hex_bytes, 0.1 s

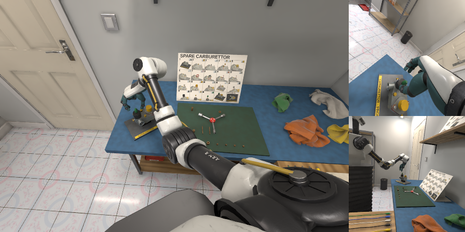R -185 504 484, -6 100 -3, -99 -6 -11, 47, tips 15 16 124, 24 78 126, 7 78 125, -10 40 66, -22 40 59. Base. Head -26 49. Camera 694, 0 76 65, 100 -1 0

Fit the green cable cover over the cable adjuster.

8407F67EE7F98038027AA800800800800800800800800800800800800800800800800800800800800
